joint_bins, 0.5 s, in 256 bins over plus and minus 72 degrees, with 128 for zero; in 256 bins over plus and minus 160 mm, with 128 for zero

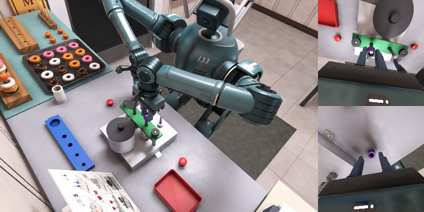R joints 131 33 -127 134 -72 60 -64, 302 -123 44, 0 0 -100, -50 -86 0, 44. L joints 126 27 -107 100 -59 87 -112, 419 86 179, 1 0 -100, 3 -100 0, 24. Torso joints 257. Base. Camera 716 426 771, -46 -45 -76, -76 64 8

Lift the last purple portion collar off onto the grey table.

135 124 140 111 149 143 125 101 134 142 129 142 130 132 122 1 128 128 128 128
